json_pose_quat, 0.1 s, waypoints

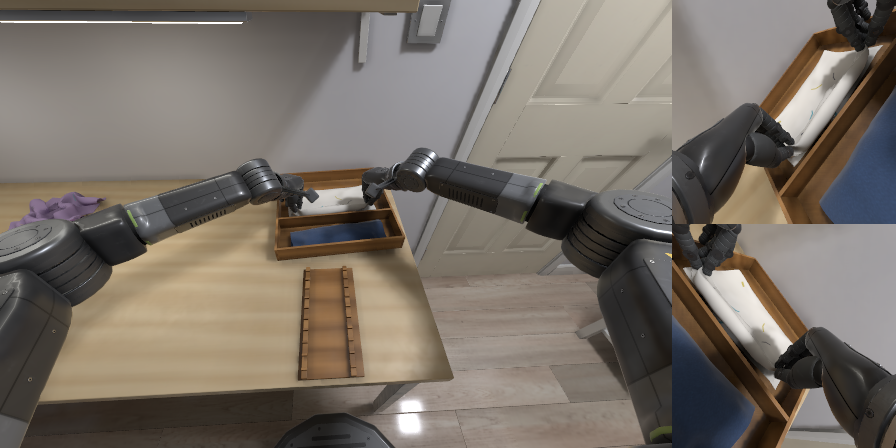R 698 -137 45, 17 1 -99, 87 47 15, 0, tips 15 40 125, 21 53 126, 4 49 127, -12 47 122, -28 49 110. L 680 79 45, 17 1 -99, -94 31 -16, 0, tips 14 -38 125, 23 -50 126, 3 -50 126, -12 -47 122, -28 -49 109. Base. Head -3 36. Camera 169 -5 498, 69 -4 -72, -5 -100 1
{"right": {"position": [0.698, -0.137, 0.045], "rotation": [0.068, 0.511, 0.855, 0.049], "gripper": 0.000, "thumb": [0.015, 0.040, 0.125], "index": [0.021, 0.053, 0.126], "middle": [0.004, 0.049, 0.127], "ring": [-0.012, 0.047, 0.122], "little": [-0.028, 0.049, 0.110]}, "left": {"position": [0.680, 0.079, 0.045], "rotation": [0.072, -0.584, 0.807, -0.044], "gripper": 0.000, "thumb": [0.014, -0.038, 0.125], "index": [0.023, -0.050, 0.126], "middle": [0.003, -0.050, 0.126], "ring": [-0.012, -0.047, 0.122], "little": [-0.028, -0.049, 0.109]}, "base": [0.000, 0.000, 0.000], "head": [-0.053, 0.629]}

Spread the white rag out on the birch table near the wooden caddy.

{"right": {"position": [0.696, -0.137, 0.043], "rotation": [0.055, 0.506, 0.860, 0.037], "thumb": [0.016, 0.054, 0.121], "index": [0.020, 0.045, 0.123], "middle": [0.005, 0.044, 0.124], "ring": [-0.012, 0.047, 0.121]}, "left": {"position": [0.677, 0.079, 0.043], "rotation": [0.058, -0.576, 0.815, -0.034], "thumb": [0.016, -0.051, 0.121], "index": [0.021, -0.041, 0.122], "middle": [0.004, -0.048, 0.125]}, "base": [0.000, -0.001, 0.000], "head": [-0.051, 0.644]}
